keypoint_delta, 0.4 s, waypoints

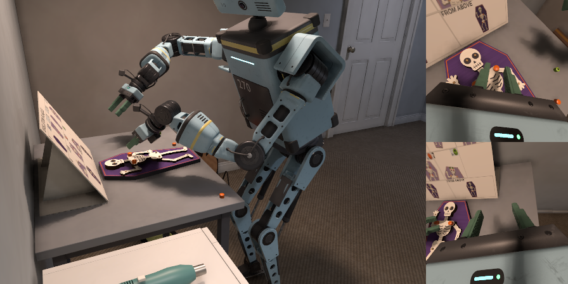R -394 448 1388, -62 64 -46, -61 0 80, 63. L -283 510 1193, -66 68 30, 41 0 91, 30. Base. Camera 598, 1 39 92, 100 -2 0

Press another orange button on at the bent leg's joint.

R500500500 L630485413498499501499499501 B500500500
